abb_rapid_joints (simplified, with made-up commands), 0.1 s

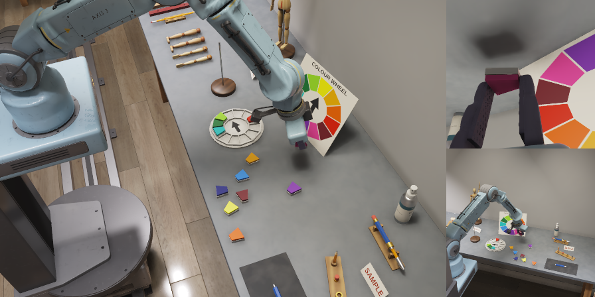R joints 17 60 -9 86 20 25 -33, 650 -237 724, 25 -7 -96, 29 96 1, 29. Torso joints 467. Camera 271 -939 1576, 16 64 -75, 95 -32 -7
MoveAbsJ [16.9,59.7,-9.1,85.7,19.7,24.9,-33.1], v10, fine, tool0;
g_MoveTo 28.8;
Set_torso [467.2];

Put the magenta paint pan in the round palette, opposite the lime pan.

MoveAbsJ [19.6,57.1,-3.6,91.6,17.9,20.6,-39.7], v300, fine, tool0;
g_MoveTo 24.0;
